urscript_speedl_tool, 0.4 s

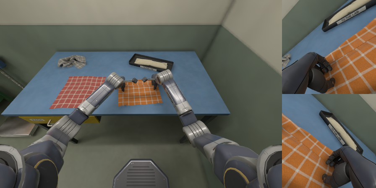R 96 586 532, -1 100 5, -10 -5 99, 28, tips 14 25 124, 21 68 126, 4 68 126, -13 68 122, -27 71 109. L -128 587 509, -1 100 5, 9 5 -99, 22, tips 15 -31 123, 21 -67 125, 4 -69 125, -13 -65 121, -28 -68 110. Base. Head 0 52. Camera 1462, 0 79 61, 100 0 0

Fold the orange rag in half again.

speedl(in_tool([-0.001, -0.001, 0.001, -0.03, 0.00, 0.00]), a=5) # right
rq_move(232) # right
set_thumb([0.000, 0.019, -0.003]) # right
set_index([0.000, -0.014, -0.002]) # right
set_middle([0.000, -0.011, -0.001]) # right
set_ring([0.000, -0.009, 0.000]) # right
set_little([0.000, -0.010, 0.000]) # right
speedl(in_tool([0.000, -0.001, 0.001, 0.03, 0.01, 0.00]), a=5) # left
rq_move(248) # left
set_thumb([0.001, -0.014, -0.004]) # left
set_index([0.000, 0.013, -0.002]) # left
set_middle([0.000, 0.008, -0.001]) # left
set_ring([0.000, 0.006, 0.000]) # left
set_little([0.002, 0.009, 0.000]) # left
set_base([0.000, 0.000, 0.000])
set_head([0.00, 0.00])
